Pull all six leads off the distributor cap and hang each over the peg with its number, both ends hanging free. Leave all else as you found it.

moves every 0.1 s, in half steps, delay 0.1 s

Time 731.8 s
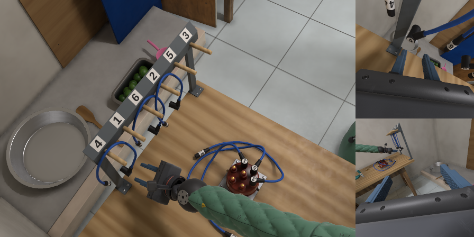C564 R613754515413507452453510587110e772809537 L443781340424546546540477589036e587697266

L533480483
L558464468
L552466471497502500500
L529480492497504500500
R500500503 L515494502496506498500
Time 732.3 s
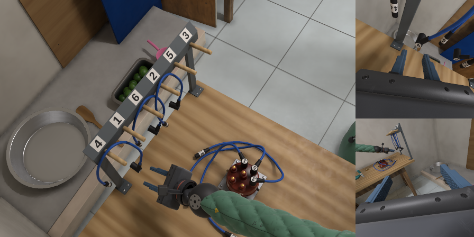C564 R613753515413507452453509588110e772809536 L452775335425546546541478588036e594691261

L511494500
L516492496496504498500
L517486498496504498500
L520486498496506498500
L517488498
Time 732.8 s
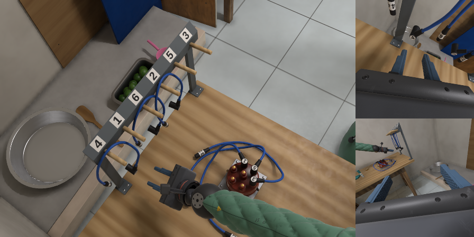C564 R613754516413507452453510587110e772809537 L455774334427549548544481588036e594683262

R503498500 L516490499497504500500
L516490499496504498500
L517492498496504498500
L517490498496504498500
L526484498494508497500e495466510
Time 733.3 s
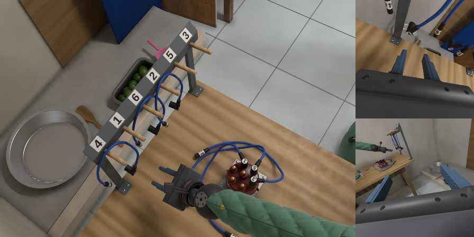C564 R613754516413507452453510588110e772809537 L459772334430552549547483586036e595677262

L537478501492512494500e498446513
L544474506489514494500e498438515
L548472504487514495500e499438517
L562470505485520492500e503418524
L578466507479524489500e506394536
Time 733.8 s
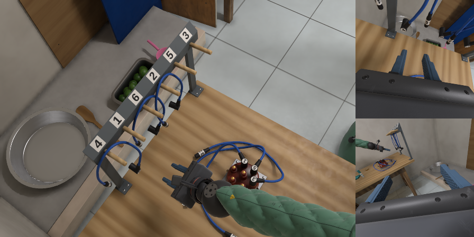C564 R613754515413507452453510588110e772809536 L469767334438560551557488582036e597662264

L590470509478526488500
L593478509478528488497
L595486507478528488500
L596494506476528486500
L597500505476528486500
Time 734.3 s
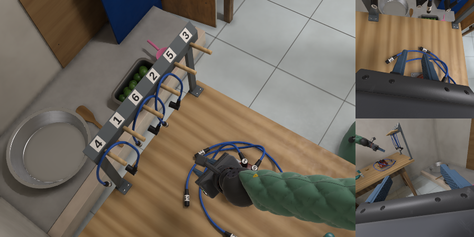C564 R613754516413507452453510588110e772810537 L493762337458576550574497567033e601635274

L596500503478526488500
L597500505478526488500
L596500506478528488497
L577514510479526489500
L555530512482522489500
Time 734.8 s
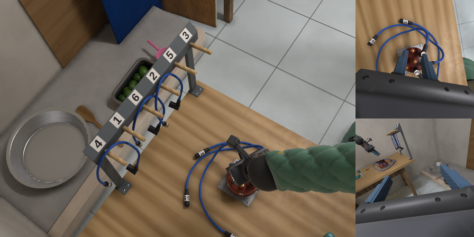C564 R613754516413507452453510588110e772810537 L518763339478589540588501547030e602614289

L529526508488514492500
hold
L504496499
hold
hold
